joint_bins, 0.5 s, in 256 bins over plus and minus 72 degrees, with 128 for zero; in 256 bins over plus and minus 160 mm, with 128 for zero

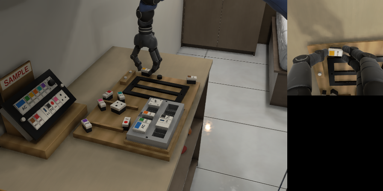R joints 125 40 -129 96 -73 25 -22, 809 -344 60, -1 0 -100, -95 30 1, 39, tips 0 -31 177, 15 30 178, -15 31 178. Torso joints 465. Base. Camera 587 876 697, 16 -83 -54, -98 -18 -1

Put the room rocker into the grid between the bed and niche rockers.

132 123 132 130 125 133 132 41 128 128 128 128 128 128 128 127 128 129 128 128 128
